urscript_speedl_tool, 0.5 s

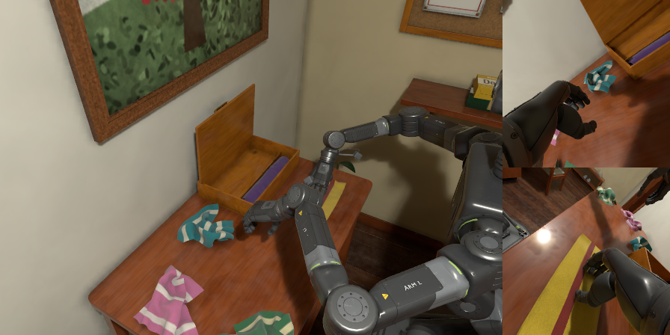R 275 967 1046, 0 100 0, -48 0 -88, 44, tips 15 17 124, 21 76 125, 4 76 125, -13 77 122, -27 79 109. L 34 821 746, -8 100 4, 88 9 -47, 37, tips 15 -21 124, 21 -73 125, 4 -73 125, -13 -73 122, -27 -75 109. Camera 982, 0 62 78, 100 0 0

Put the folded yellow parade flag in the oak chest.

speedl(in_tool([0.000, 0.000, 0.000, 0.00, 0.00, 0.00]), a=5) # right
rq_move(165) # right
set_thumb([0.000, 0.010, 0.000]) # right
set_index([0.000, -0.010, 0.000]) # right
set_middle([0.000, -0.007, 0.000]) # right
set_ring([0.000, -0.014, 0.000]) # right
set_little([0.000, -0.013, 0.000]) # right
speedl(in_tool([0.000, 0.000, 0.000, 0.00, 0.00, 0.00]), a=5) # left
rq_move(158) # left
set_thumb([0.000, 0.000, 0.000]) # left
set_index([0.000, 0.000, 0.000]) # left
set_middle([0.000, 0.000, 0.000]) # left
set_ring([0.000, 0.000, 0.000]) # left
set_little([0.000, 0.000, 0.000]) # left
